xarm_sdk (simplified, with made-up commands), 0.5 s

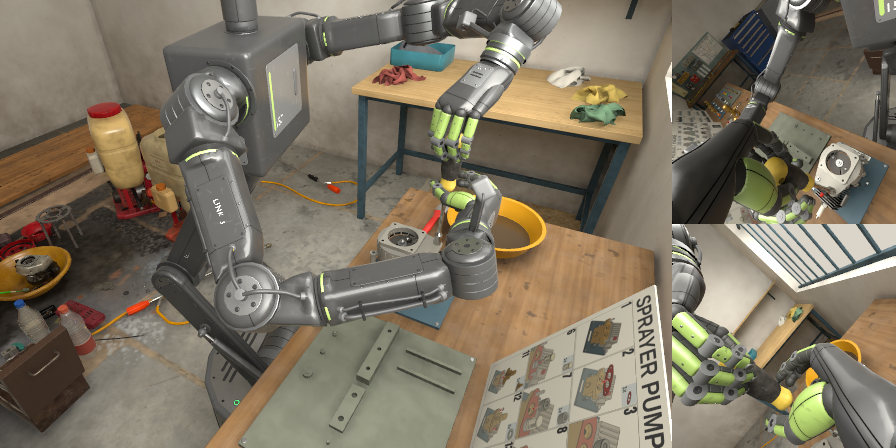R 449 -134 1088, -63 78 -7, 78 62 -6, 40, tips 16 20 124, 24 74 125, 7 76 125, -10 41 62, -22 40 56. L 443 -124 1148, -1 0 -100, 64 77 -1, 22, tips 14 -29 124, 21 -65 125, 5 -67 125, -13 -61 122, -28 -63 109. Base. Camera 446 -794 1476, -24 77 -60, 96 28 -2
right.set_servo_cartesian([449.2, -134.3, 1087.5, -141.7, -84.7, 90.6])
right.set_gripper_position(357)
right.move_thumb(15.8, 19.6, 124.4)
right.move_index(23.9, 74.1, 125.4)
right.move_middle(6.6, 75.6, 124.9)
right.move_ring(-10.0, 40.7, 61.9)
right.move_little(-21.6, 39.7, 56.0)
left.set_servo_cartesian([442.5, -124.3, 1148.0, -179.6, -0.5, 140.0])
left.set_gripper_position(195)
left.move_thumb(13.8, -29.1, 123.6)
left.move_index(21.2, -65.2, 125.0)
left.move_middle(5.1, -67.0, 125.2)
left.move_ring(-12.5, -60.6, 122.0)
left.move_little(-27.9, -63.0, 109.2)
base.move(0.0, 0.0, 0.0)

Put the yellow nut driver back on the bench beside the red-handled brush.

right.set_servo_cartesian([449.3, -134.2, 1086.9, -141.4, -84.6, 90.3])
right.set_gripper_position(252)
right.move_thumb(15.0, 25.3, 124.5)
right.move_index(23.9, 68.4, 125.4)
right.move_middle(6.6, 68.9, 125.0)
right.move_ring(-10.0, 39.8, 66.0)
right.move_little(-20.9, 38.7, 59.8)
left.set_servo_cartesian([442.4, -124.3, 1147.9, -179.7, -0.5, 139.6])
left.set_gripper_position(60)
left.move_thumb(10.8, -51.2, 115.6)
left.move_index(21.2, -51.2, 120.0)
left.move_middle(5.3, -55.8, 121.2)
left.move_little(-27.8, -63.6, 109.2)
